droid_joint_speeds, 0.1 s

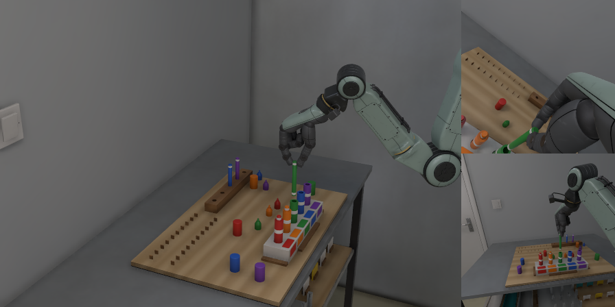R joints -41 7 133 -18 -104 19, 453 264 240, 1 0 -100, 98 20 1, 0, tips 19 45 148, 21 71 149, 8 53 76, -14 52 67. Torso joints 700. Base. Camera -293 1582 899, 54 -74 -39, -81 -59 0

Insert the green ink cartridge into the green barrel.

[-0.01, -0.03, -0.02, 0.00, 0.05, 0.02, 1.00, 0.000, 0.000, 0.000, 0.000, 0.000, 0.000, 0.000, 0.000, 0.000, 0.000, 0.000, 0.000, 0.000, 0.000, 0.000, 0.00]
